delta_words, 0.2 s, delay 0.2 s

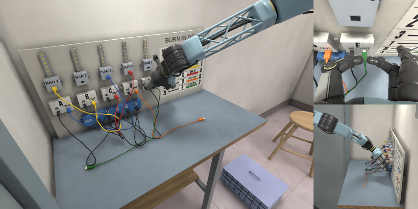R -16 344 762, -29 67 68, 89 -6 44, 7, tips 0 -18 159, 30 94 177, 0 12 161, -30 94 177. Camera 505, -2 51 86, 100 3 0

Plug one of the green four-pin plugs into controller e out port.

R left 1 away 4 tipaway 0 close 7t500524483i500499500m500465472r500500500
